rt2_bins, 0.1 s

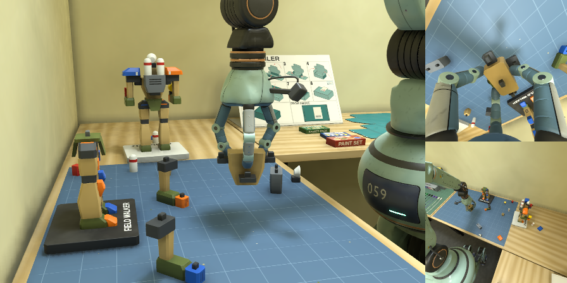R 398 -16 906, 0 0 -100, 100 4 0, 48, tips 0 -31 146, 30 17 146, -26 14 146. Base. Camera 776 585 1099, -45 -86 -23, -89 46 0

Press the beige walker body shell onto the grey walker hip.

0 144 122 140 127 129 106 196 128 128 128 128 128 128 128 128 128 128 128 128
